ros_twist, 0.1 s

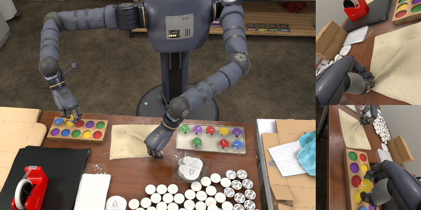R 438 -487 66, 12 -14 -98, 79 61 1, 31, tips 15 23 124, 24 69 126, 6 69 126, -10 41 61, -21 40 55. L 613 -165 17, 0 0 -100, -51 86 0, 0, tips 15 -37 125, 22 -50 126, 5 -48 126, -13 -47 122, -28 -49 109. Base. Camera 1263 -165 1032, -66 2 -76, 10 99 -5

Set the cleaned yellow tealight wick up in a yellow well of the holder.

right_twist: {linear: {x: -0.017, y: -0.086, z: -0.031}, angular: {x: 0.40, y: 0.33, z: -0.11}}
right_gripper: {position: 0.016}
right_thumb: {thumb_x: -0.008, thumb_y: -0.022, thumb_z: 0.009}
right_index: {index_x: 0.000, index_y: 0.000, index_z: 0.000}
right_middle: {middle_x: 0.000, middle_y: 0.000, middle_z: 0.000}
right_ring: {ring_x: 0.000, ring_y: 0.000, ring_z: 0.000}
right_little: {little_x: 0.001, little_y: 0.004, little_z: -0.010}
left_twist: {linear: {x: 0.000, y: 0.000, z: 0.000}, angular: {x: 0.00, y: 0.00, z: 0.00}}
left_gripper: {position: 0.000}
left_thumb: {thumb_x: 0.000, thumb_y: 0.000, thumb_z: 0.000}
left_index: {index_x: 0.000, index_y: 0.000, index_z: 0.000}
left_middle: {middle_x: 0.000, middle_y: 0.000, middle_z: 0.000}
left_ring: {ring_x: 0.000, ring_y: 0.000, ring_z: 0.000}
left_little: {little_x: 0.000, little_y: 0.000, little_z: 0.000}
cmd_vel: {linear: {x: 0.000, y: 0.000}, angular: {z: 0.00}}
